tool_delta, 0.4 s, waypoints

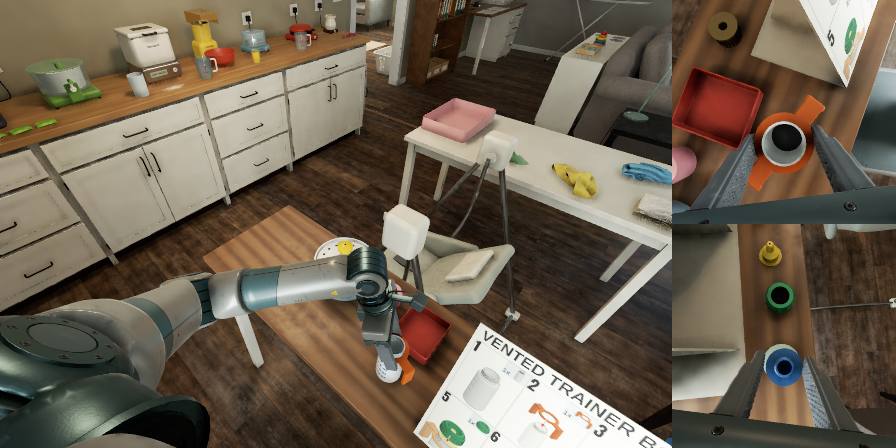R 611 673 148, -18 95 27, 83 0 55, 48. L 127 694 345, 28 96 -7, -26 0 -97, 69. Base. Camera 808, 0 68 74, 100 0 0

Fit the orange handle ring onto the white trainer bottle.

R500501499500500500467 L500500501500500500523 B500500500
